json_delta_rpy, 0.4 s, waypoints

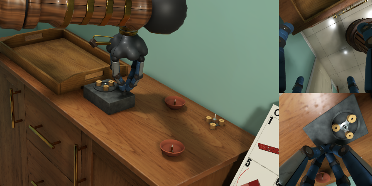R 736 -10 82, 0 0 -100, 99 16 0, 3, tips 0 -10 180, 12 0 180, 0 13 180, -14 0 180. L 476 556 365, 5 -3 -100, 26 -96 4, 195, tips 0 110 179, 110 0 179, 0 -110 179, -110 0 179. Camera -202 -1023 758, 63 63 -45, 73 -68 7

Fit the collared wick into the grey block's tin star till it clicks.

{"right": {"position": {"x": 0.0, "y": -0.3, "z": 15.6}, "grip": 0.00, "thumb": {"thumb_x": 0.0, "thumb_y": 8.5, "thumb_z": -4.4}, "index": {"index_x": -11.7, "index_y": -0.1, "index_z": -5.0}, "middle": {"middle_x": 0.2, "middle_y": -11.0, "middle_z": -5.2}, "ring": {"ring_x": 10.0, "ring_y": -0.2, "ring_z": -4.2}}, "left": {"position": {"x": 0.3, "y": 0.0, "z": -0.2}, "rotation": {"roll": -0.1, "pitch": 0.1, "yaw": 0.0}}}
